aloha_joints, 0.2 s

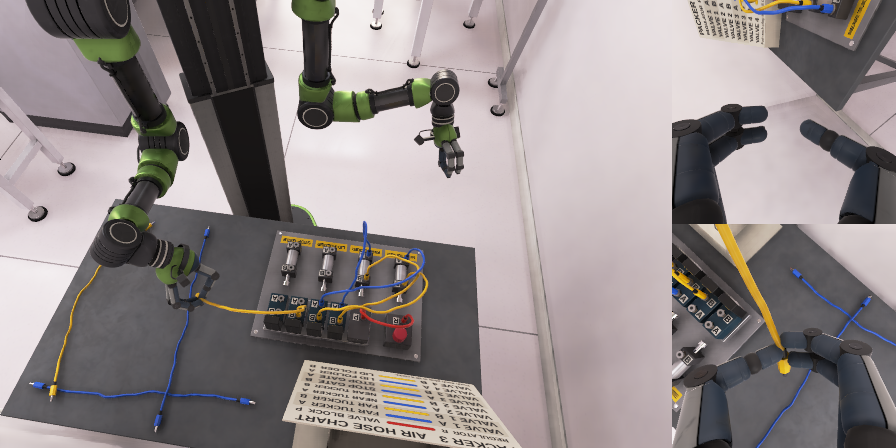R joints 22 -10 119 49 -106 55, 461 -241 208, 52 11 -85, 29 -96 5, 0, tips 0 -10 127, 12 4 131, -12 10 130. L joints 64 -9 120 20 -99 -74, 384 480 245, 87 -17 -47, -44 21 -88, 31, tips 0 24 129, 12 -24 130, -12 -24 130. Torso joints 780. Base. Camera 849 -86 1073, -46 22 -86, 39 92 2
[1.109, -0.153, 2.087, 0.353, -1.733, -1.286, 0.24, 0.000, 0.024, 0.129, 0.012, -0.024, 0.130, -0.012, -0.024, 0.130, 0.378, -0.180, 2.079, 0.862, -1.852, 0.954, 0.00, 0.000, -0.010, 0.127, 0.012, 0.004, 0.131, -0.012, 0.010, 0.130, 0.780, 0.000, 0.000, 0.000]

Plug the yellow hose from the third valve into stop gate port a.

[1.109, -0.153, 2.087, 0.353, -1.733, -1.286, 0.25, 0.000, 0.024, 0.130, 0.012, -0.024, 0.130, -0.012, -0.024, 0.130, 0.378, -0.180, 2.079, 0.861, -1.852, 0.954, 0.00, 0.000, 0.002, 0.119, 0.012, -0.008, 0.123, -0.012, 0.000, 0.124, 0.780, 0.000, 0.000, 0.000]
